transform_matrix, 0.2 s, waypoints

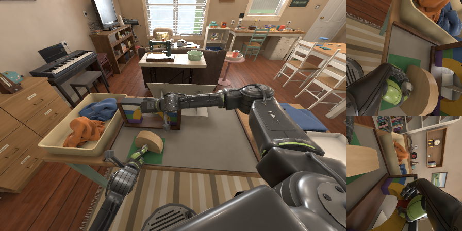R 597 -65 942, 67 -9 -74, 27 95 13, 27, tips 15 26 124, 24 68 125, 7 68 125, -10 40 66, -22 39 60. L 425 13 847, 66 -70 -29, -28 -58 77, 18, tips 15 -30 123, 24 -62 125, 5 -64 126, -10 -43 56, -22 -42 51. Base. Head -20 45. Camera 97 -28 1387, 66 -24 -71, -34 -94 0
right matrix: -0.694 0.269 0.667 0.597 0.287 0.954 -0.086 -0.065 -0.660 0.132 -0.740 0.942; gripper: 0.027; thumb: 0.015 0.026 0.124; index: 0.024 0.068 0.125; middle: 0.007 0.068 0.125; ring: -0.010 0.040 0.066; little: -0.022 0.039 0.060
left matrix: 0.699 -0.280 0.657 0.425 0.423 -0.579 -0.697 0.013 0.576 0.766 -0.286 0.847; gripper: 0.018; thumb: 0.015 -0.030 0.123; index: 0.024 -0.062 0.125; middle: 0.005 -0.064 0.126; ring: -0.010 -0.043 0.056; little: -0.022 -0.042 0.051
base: 0.000 0.000 0.000
head: -0.349 0.785

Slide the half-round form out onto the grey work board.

right matrix: -0.695 0.269 0.667 0.598 0.288 0.954 -0.085 -0.065 -0.659 0.133 -0.741 0.942; thumb: 0.015 0.025 0.124; little: -0.021 0.039 0.060
left matrix: 0.703 -0.274 0.656 0.425 0.419 -0.585 -0.694 0.013 0.574 0.763 -0.296 0.841; gripper: 0.004; thumb: 0.018 -0.058 0.112; index: 0.021 -0.047 0.120; middle: 0.005 -0.046 0.118; ring: -0.010 -0.042 0.056; little: -0.021 -0.041 0.051
